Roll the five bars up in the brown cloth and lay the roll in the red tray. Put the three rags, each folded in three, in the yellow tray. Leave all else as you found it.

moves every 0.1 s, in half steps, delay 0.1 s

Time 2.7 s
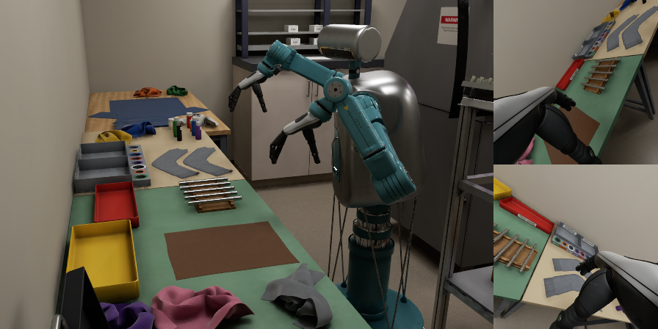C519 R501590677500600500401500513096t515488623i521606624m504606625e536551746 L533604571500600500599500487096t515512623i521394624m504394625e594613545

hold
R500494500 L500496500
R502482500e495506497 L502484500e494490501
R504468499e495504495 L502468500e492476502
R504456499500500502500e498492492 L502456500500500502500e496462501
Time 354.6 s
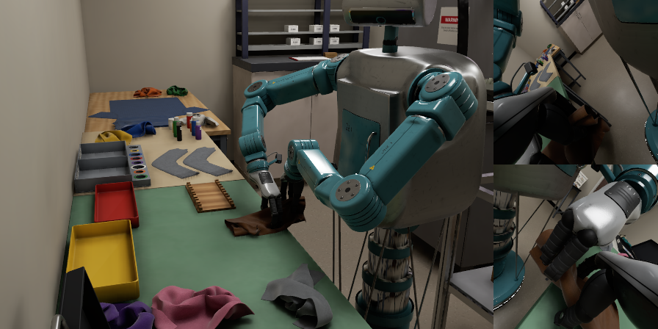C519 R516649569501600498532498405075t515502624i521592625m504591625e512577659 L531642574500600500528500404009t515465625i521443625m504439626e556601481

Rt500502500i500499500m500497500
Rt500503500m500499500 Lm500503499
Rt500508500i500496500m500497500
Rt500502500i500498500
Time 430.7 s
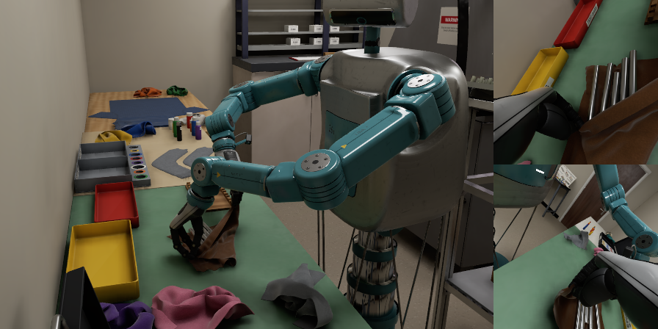C519 R492631561502600495527494404000t509550619i518553624m505556625e498576655 L467647518527596494594473479000t509448619i520457621m503444627e534584472

Lt509483491
Lm501514493
Lt508482490
hold
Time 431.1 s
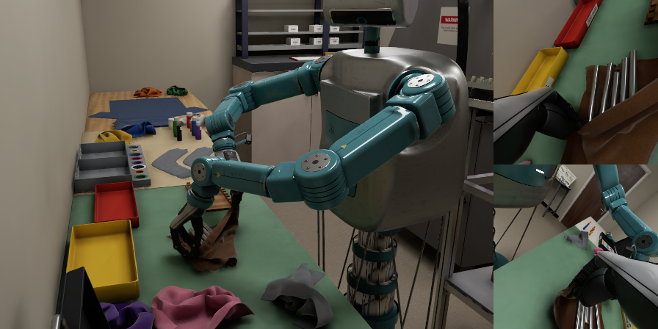C519 R492631561502600495527494404000t509550619i518553624m505556625e498576655 L467647518527596494594473479000t510448620i520462619m503443627e534584472

hold
hold
hold
hold
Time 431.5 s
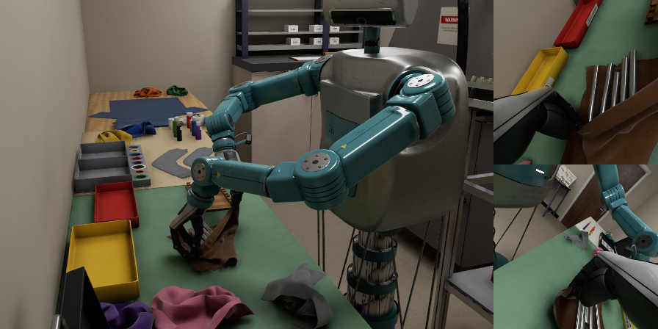C519 R492631561502600495527494404000t509550619i518553624m505556625e498576655 L467647518527596494594473479000t510448620i520462619m503444627e534584472

hold
hold
hold
hold
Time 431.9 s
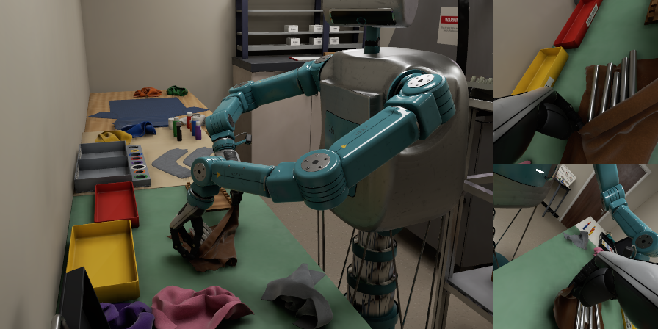C519 R492631561502600495527494404000t509550619i518553624m505556625e498576655 L467647518527596494594473479000t510448620i520462619m503444627e534584472

hold
hold
hold
hold
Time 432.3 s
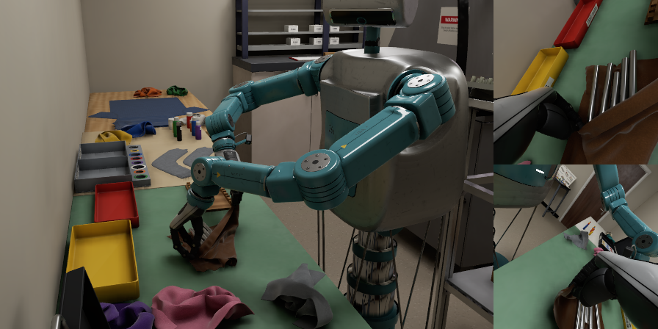C519 R492631561502600495527494404000t509550619i518553624m505556625e498576655 L467647518527596494594473479000t510448620i520462619m503444627e534584472

hold
hold
hold
hold
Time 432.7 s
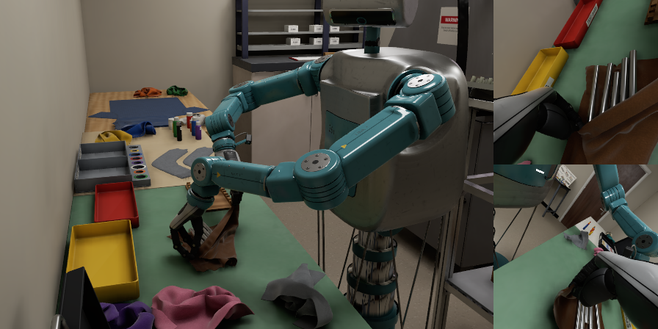C519 R492631561502600495527494404000t509550619i518553624m505556625e498576655 L467647518527596494594473479000t510448620i520462619m503444627e534584472

hold
hold
hold
hold
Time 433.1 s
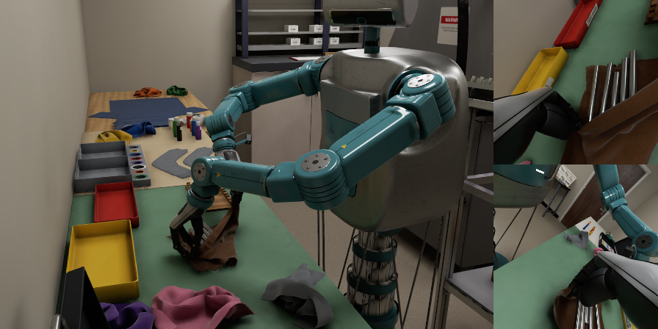C519 R492631561502600495527494404000t509550619i518553624m505556625e498576655 L467647518527596494594473479000t510448620i520462619m503444627e534584472

hold
hold
hold
hold
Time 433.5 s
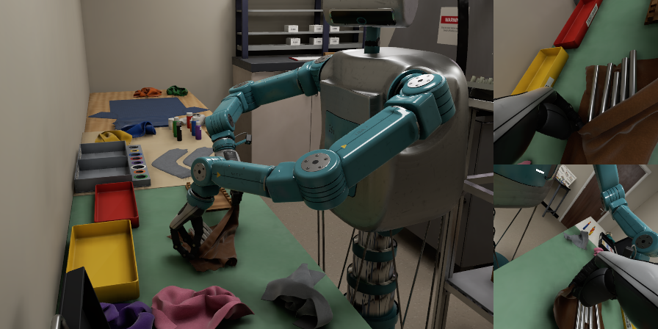C519 R492631561502600495527494404000t509550619i518553624m505556625e498576655 L467647518527596494594473479000t510448620i520462619m503444627e534584472

hold
hold
hold
hold
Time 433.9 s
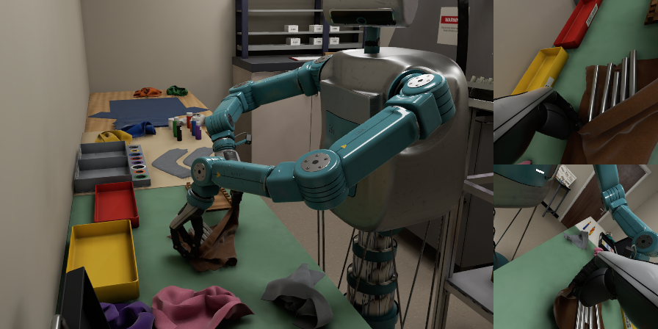C519 R492631561502600495527494404000t509550619i518553624m505556625e498576655 L467647518527596494594473479000t510448620i520462619m503444627e534584472

hold
hold
hold
hold
